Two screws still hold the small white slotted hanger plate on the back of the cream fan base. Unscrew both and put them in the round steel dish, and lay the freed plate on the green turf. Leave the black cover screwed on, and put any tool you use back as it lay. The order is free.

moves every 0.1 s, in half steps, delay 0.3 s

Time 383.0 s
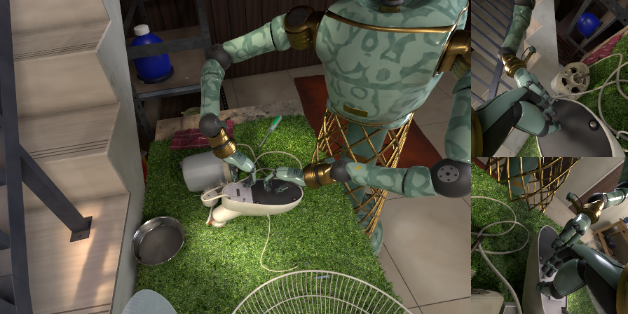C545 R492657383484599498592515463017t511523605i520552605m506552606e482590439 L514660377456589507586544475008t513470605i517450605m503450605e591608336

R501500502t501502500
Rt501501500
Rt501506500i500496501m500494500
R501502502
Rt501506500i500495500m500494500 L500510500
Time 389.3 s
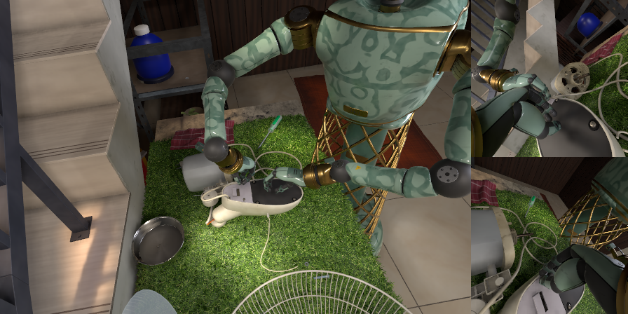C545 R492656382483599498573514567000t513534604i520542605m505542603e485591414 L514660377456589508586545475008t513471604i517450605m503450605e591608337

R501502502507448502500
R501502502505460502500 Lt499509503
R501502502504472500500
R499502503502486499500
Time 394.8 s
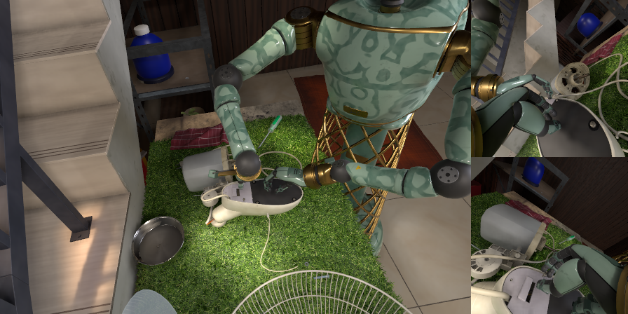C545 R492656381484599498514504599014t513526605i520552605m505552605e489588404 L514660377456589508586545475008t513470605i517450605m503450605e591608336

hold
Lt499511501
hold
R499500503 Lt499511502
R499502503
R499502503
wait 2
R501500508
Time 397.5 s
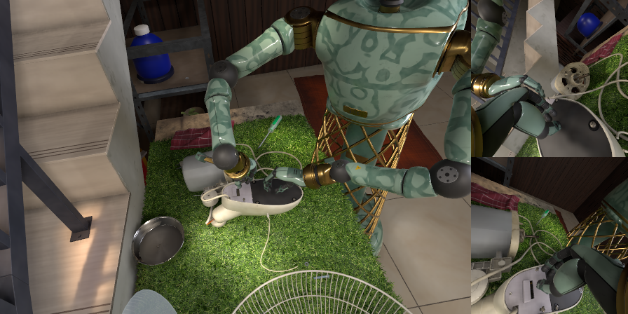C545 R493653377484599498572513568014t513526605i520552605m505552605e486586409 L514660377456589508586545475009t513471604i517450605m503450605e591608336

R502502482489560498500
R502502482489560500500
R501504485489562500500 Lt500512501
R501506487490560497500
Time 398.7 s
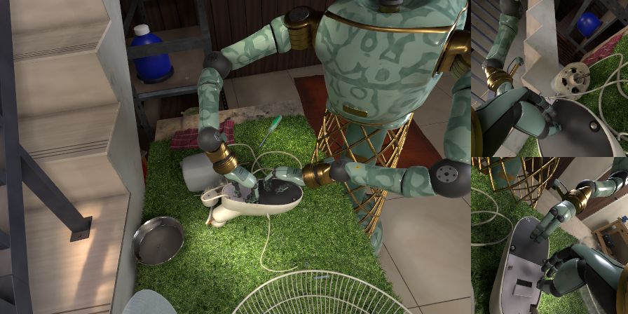C545 R493656368484599498592514462014t513526605i520552605m505552605e482588424 L514660377456589507586545475010t513472604i517450605m503450605e591608336

hold
hold
Lt500509502
hold
R503500501 L500510500
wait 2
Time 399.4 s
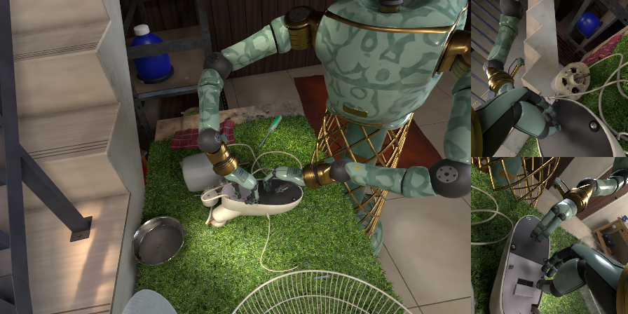C545 R493656368484599498592514462014t513526605i520552605m505552605e482588424 L514660377456589507586545475009t513471604i517450605m503450605e591608336

L500510500
Rt500505500i500495500m500496500
Rt500506500
R500502500i500494500m500495500
Rt500506500i500494500m500495500
Rt500505500i500494500m500495500
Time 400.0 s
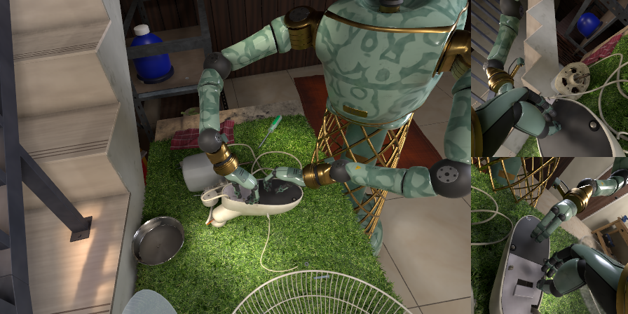C545 R493656368484599498592514462010t513528605i520550606m505550605e482588424 L514660377456589507586545475009t513471604i517450605m503450605e591608336

Rt500503500m500495500
Rt500504498i499498499m500499499
Rt500506498i499498499
Rt500508498i499497499m500497499
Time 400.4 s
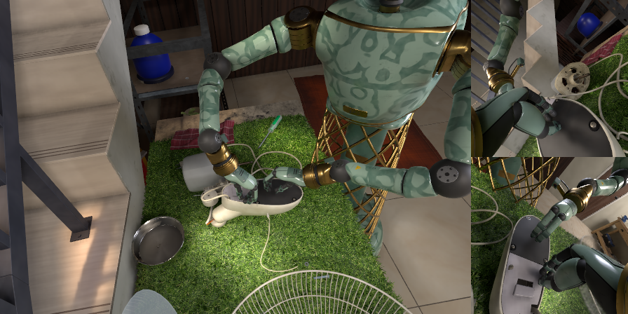C545 R493656368484599498592514462000t513532605i520544606m505545605e482588424 L514660377456589507586545475009t513471604i517450605m503450605e591608336

Rm500496499
R500498500i501501500m500496499e502508499 L500512500
R501498502i501500500 Lt499509502
R503498501 L498510501
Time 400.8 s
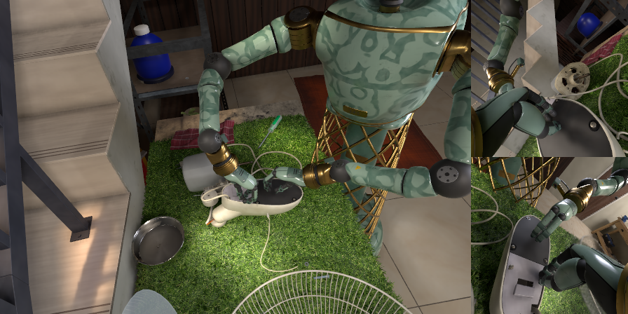C545 R493657368484599498592514462000t513533605i519539605m505545605e482588424 L514660377456589507586545475009t513471604i517450605m503450605e591608336

R503496501
hold
Ri500501500
hold
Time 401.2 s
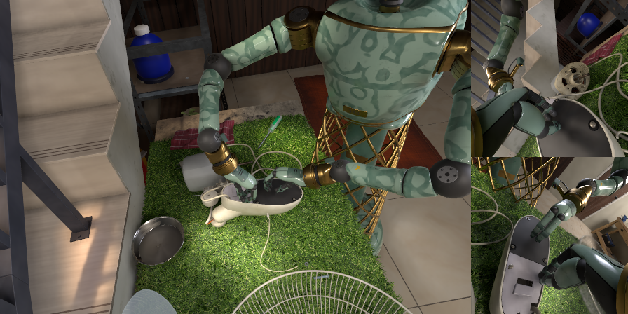C545 R493656368484599498592514462000t512535605i519538604m505542604e482589424 L514660377456589508586544475009t513471604i517450605m503450605e591608336

hold
Rt502502499i501503501m500501500
Rt502497500i502507502m500506501
Rt502490500i501514502m500511501
Rt502488500i501516501m500512501
Ri500511500
Ri500507499
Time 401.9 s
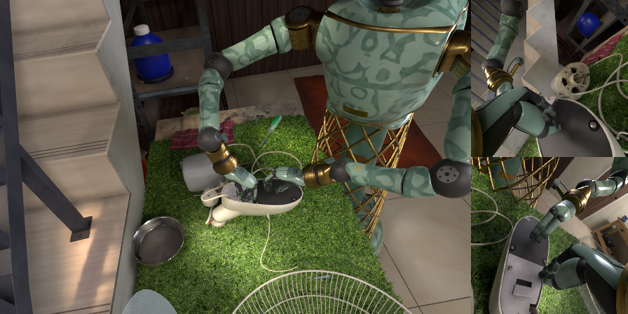C545 R493655368484599498592514462000t511535604i520540605m505544604e482589424 L514660377456589507586545475009t513471604i517450605m503450605e591608336

hold
Lt500510501
hold
L500510500
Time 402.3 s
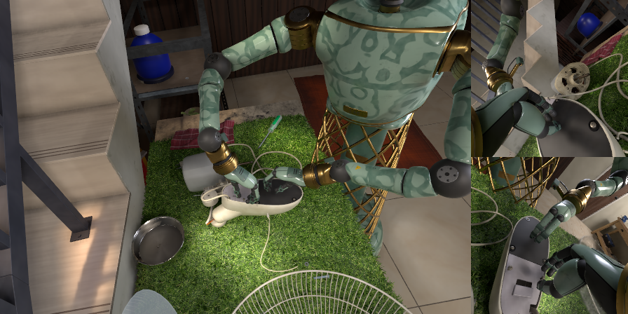C545 R493656368484599498592514462017t512524604i520554605m505554605e482589424 L514660377456589507586545475009t513471604i517450605m503450605e591608336

R503496501
R503488501
R497480503 Lt500509503
R488472509
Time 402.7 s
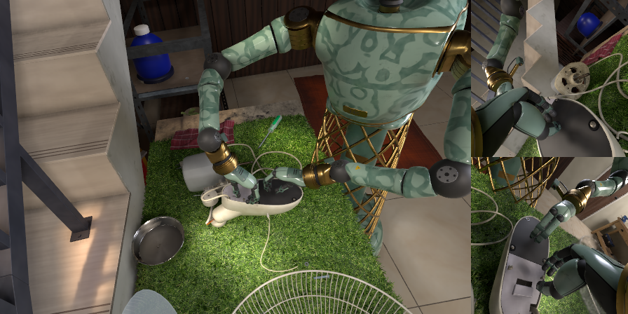C545 R493655368484599498592514462018t513524604i520555605m505555605e482589424 L514660377456589507586545475009t513471603i517450605m503450605e591608336

R486474509 L500510500
R491488505
hold
hold
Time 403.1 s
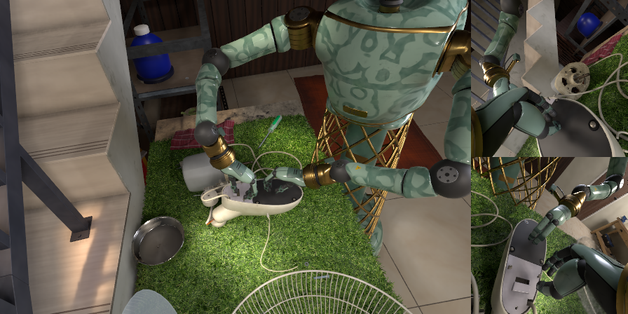C545 R491650369484599498592514462018t513524604i520555605m505555605e481586427 L514660377456589507586545475008t513470604i517450605m503450605e591608336

L498510501
Lt499511502
R501500502
Rt500497501i499505501m500497498
Rt500486502i498516502m499487488
Rt500474501i497525501m499481472
Rt501471499i495527498m500485466
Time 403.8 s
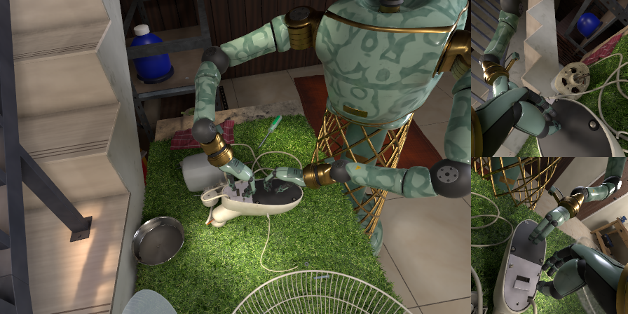C545 R491650369484599498592514462019t512523604i520555605m505554605e481586427 L514660377456589507586545475008t513471604i517450605m503450605e591608336

Rt500477497i495520497m501493472
Rt500487497i495511497
hold
Rm500501496
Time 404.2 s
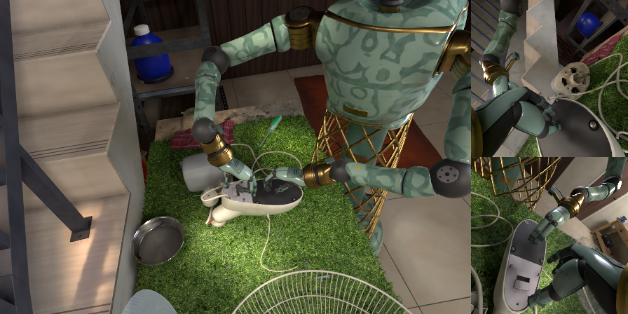C545 R491650369484599498592514462052t513495605i516584605m505535571e481586427 L514660377456589508586545475009t513471604i517450605m503450605e591608336

hold
Lt499511502
Rt500508500i500494499
Rt500513497i500488491
Rt500516490i500488490 L500508500
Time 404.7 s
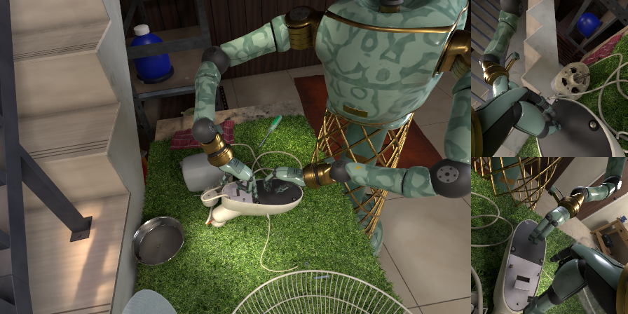C545 R491650369484599498592514462059t512490603i513586605m505536563e481586427 L514660377456589508586545475009t513471604i517450605m503450605e591608336

Rt500513487i500489487
Rt501510490i501490493 L500510500
Rt501511494i501489496
Rt501511498i501490499 Lt500511502
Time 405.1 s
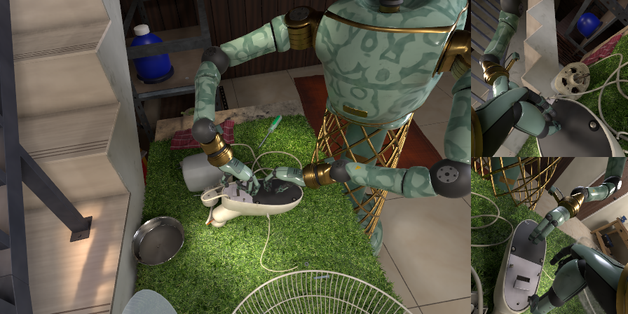C545 R491650369484599498592514462035t513506596i513572595m505536563e481586427 L514660377456589508586545475009t513471604i517450605m503450605e591608336

Rt501513499i501488500
Ri501495500
Ri501495500
Rt500503500i500497500
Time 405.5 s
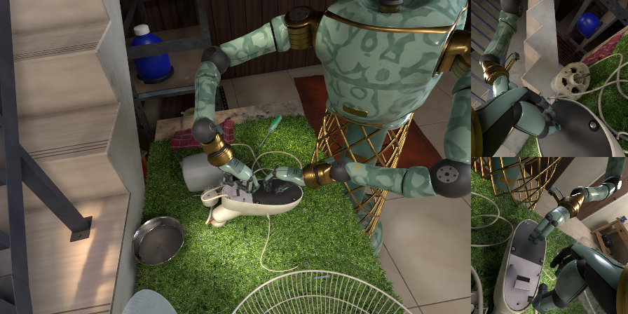C545 R491650369484599498592514462017t514519591i514559592m505536563e481586427 L514660377456589507586545475009t513471604i517450605m503450605e591608336

Rt499495500i500497499m500500499
Rt500494500i500498500
Rt500502500
Rt501503500
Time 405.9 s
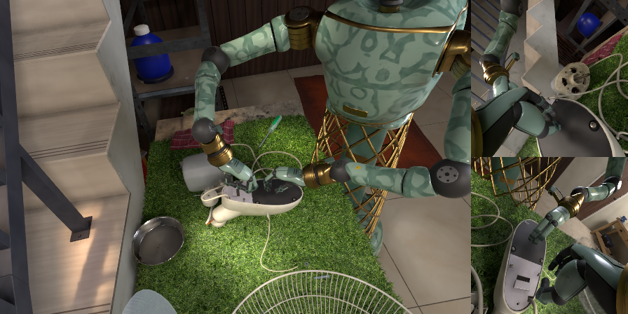C545 R491650369484599498592514462008t514524591i515554592m505536563e481586427 L514660377456589507586545475009t513471604i517450605m503450605e591608336

hold
Rt500499499i500499499
Rt500500499i500497499m500500499
Ri500499500m500500501
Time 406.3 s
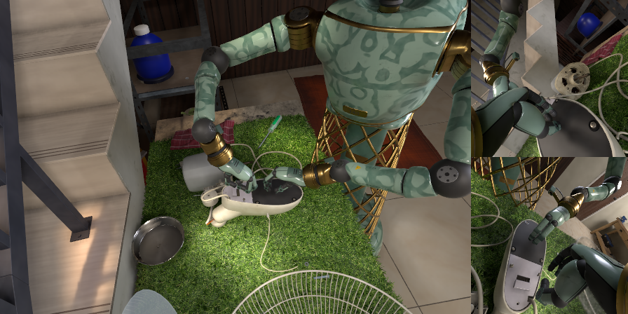C545 R491650369484599498592514462008t514524590i515552591m505536561e481586427 L514660377456589507586545475009t513471604i517450605m503450605e591608336

Rt500502499i500498499m500500499
Rt500502500m500500498
Ri500501500m500500501
Rt500501501
Rm500500502
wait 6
Lt500511501
hold
hold
Lt500511502
R503502501
R504506499500502500500
R506510498498504501500
R507514495498506501500 Lt500510503
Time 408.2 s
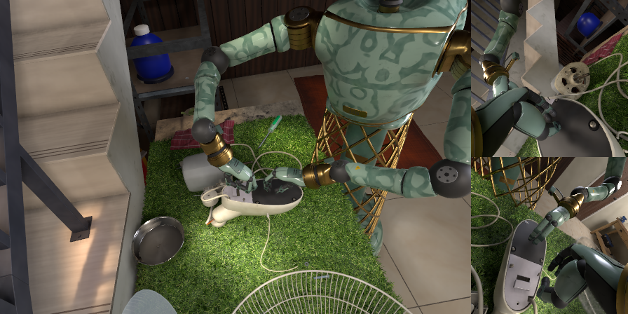C545 R491650369484599498592514462006t515526591i515553591m505536562e481586427 L514660377456589507586545475009t513471603i517450605m503450605e591608336

R507516495498506501500
R507518495498506501500
R507518495499506498500
R505516496499506498500
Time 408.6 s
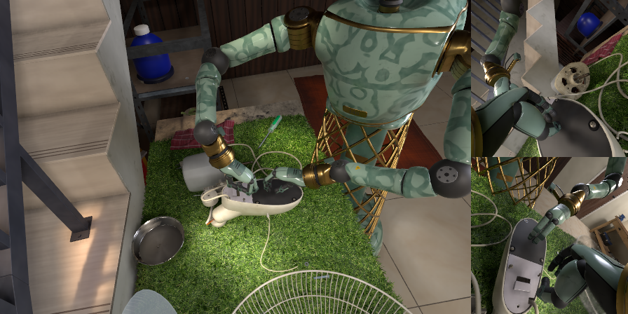C545 R492652368484599498590514459006t515526591i515553591m505536562e481587426 L514660377456589507586545475009t513471604i517450605m503450605e591608336

R503516497498504501500
R504514499
R502514499500502500500
R499512498
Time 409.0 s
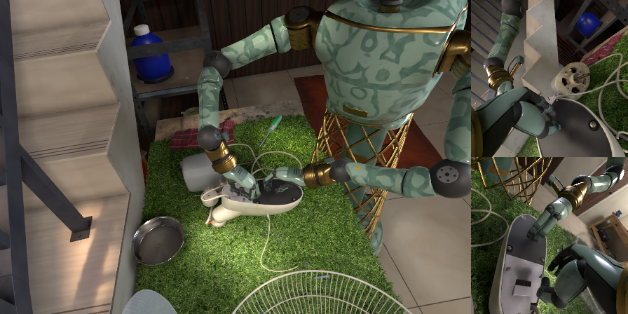C545 R493656367485599498588513455006t515526591i515553591m505536562e482589425 L514660377456589507586545475009t513471604i517450605m503450605e591608336

R498510501
R499510503
hold
R502502499
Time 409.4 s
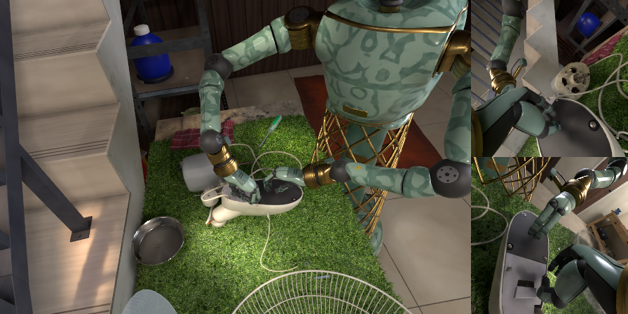C545 R493659367484599498588513454006t515526591i515553591m505536562e482590425 L514660377456589507586545475009t513471604i517450605m503450605e591608336

hold
hold
R499500503
hold
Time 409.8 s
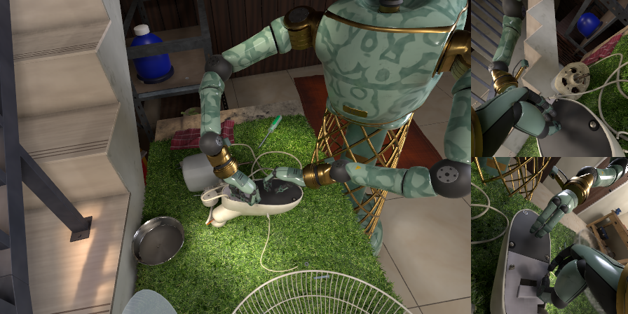C545 R493660367484599498588513454006t515526591i515553591m505536562e482590424 L514660377456589507586545475009t513471604i517450605m503450605e591608336

R499500503
hold
hold
Rt500504500i500496500
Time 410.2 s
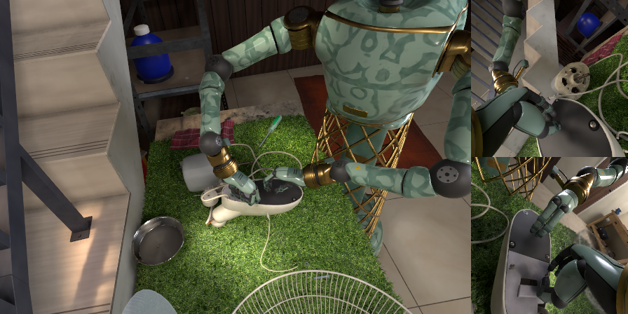C545 R492660367484599498588513454006t515526591i515553591m505536562e482590424 L514660377456589507586545475009t513471604i517450605m503450605e591608336

Rt500505500i500495500
hold
Rt500503500i501495500
Rt500502500i500501500
R500500500t500502500i500501500
Rt500503500
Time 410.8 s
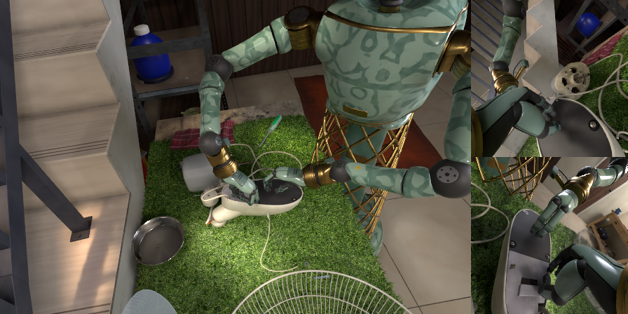C545 R492660367484599498588513454000t515531591i515548592m505536562e482590425 L514660377456589507586545475008t513471604i517450605m503450605e591608336

Rt500504500
Rt500499500i500499500
Rt500501498i500497498
Rt501503497i501494497m500500498
Rt501505497m500500497
Rt500502499i500497499
Ri500499500m500500497
Rm500500497 Lt499511502
hold
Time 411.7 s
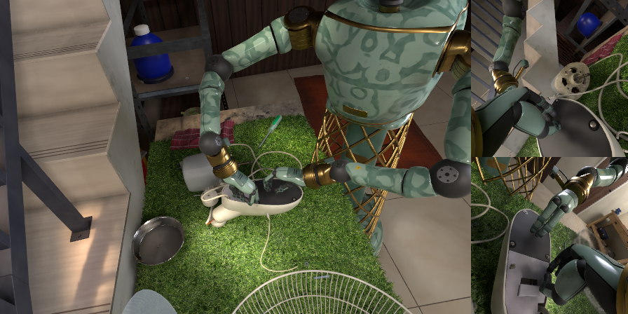C545 R492660367484599498588513454000t515533590i516548591m505536560e482590424 L514660377456589507586545475009t513471604i517450605m503450605e591608336

hold
hold
Rt501502499i501497498m500501499
hold
Rm500501498
Ri500497499
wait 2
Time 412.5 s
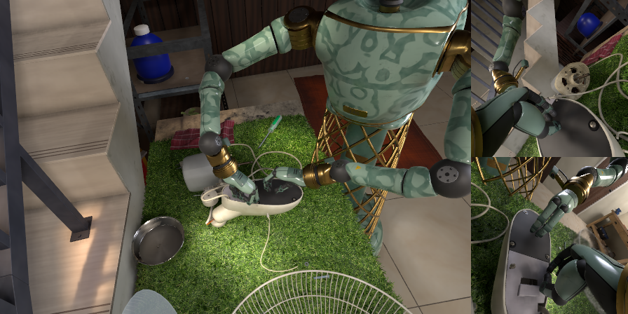C545 R492660367484599498588513454000t515533590i515548591m505537555e482590424 L514660377456589507586545475009t513471604i517450605m503450605e591608336

Rt501505498i501496498 Lt500512502
Rt501506497i501494497m500500499
Rm500500498
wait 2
Rt501504499i501496499
Rt500501500i500499500m500500502
Rm500500503
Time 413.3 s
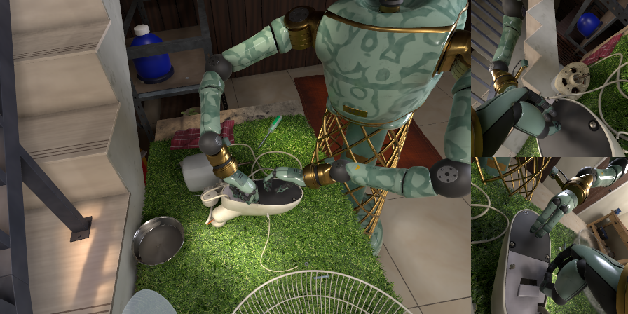C545 R492659367484599498588513454000t515534589i516547590m505537553e482590424 L514660377456589507586545475009t513471604i517450605m503450605e591608336

R500504500500498500500m500500504
R502502499503486501500
R502502499504474500500i500498499m500500503
R502502499507460502500
R502502499507448502500e515510456
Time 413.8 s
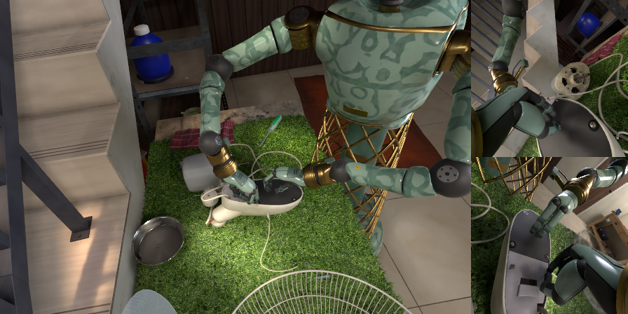C545 R492659367484599498590514458000t515534589i516547591m505537557e482590423 L514660377456589507586545475009t513471604i517450605m503450605e591608336

R502502499509438501500
R503502501511434502500 Lt500511503
R503502501511434502500
R501502502511434502500
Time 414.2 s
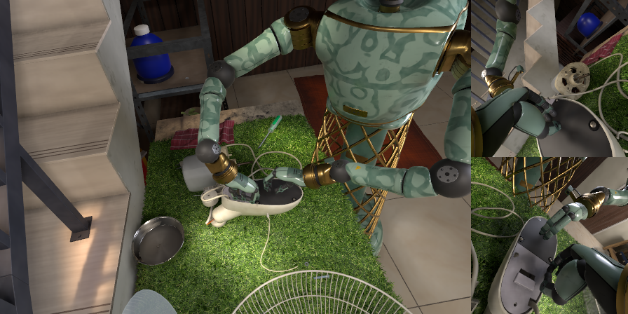C545 R493659367484599497599516495000t515534589i516547590m505537558e485591414 L514660377456589507586545475009t513471604i517450605m503450605e591608336

R501502502511432502500 Lt500512502
R503502501510432503500 L498510501
R503502501510436503500
R501502504509440501500
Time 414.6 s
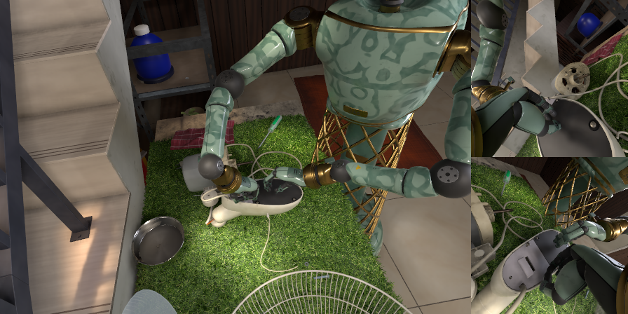C545 R493659367484599498588515545000t515534589i516547591m505537558e492591401 L514660377456589507586545475008t513470605i517450605m503450605e591608336

R501502504509446501500e527508477 Lt500512501
R501502502507456502500
R501502502505468502500
R501502502503478501500 Lt499512502
